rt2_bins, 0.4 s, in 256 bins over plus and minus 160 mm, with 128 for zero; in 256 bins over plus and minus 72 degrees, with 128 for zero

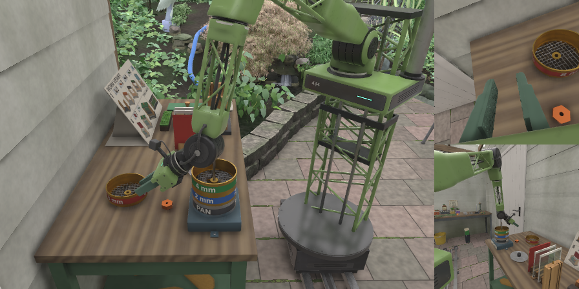R 987 -89 921, 54 -58 -61, -73 -68 0, 29. Base. Camera 1316 622 1499, -57 -65 -50, -75 66 0

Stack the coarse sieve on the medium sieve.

0 140 60 93 128 128 118 184 128 128 128
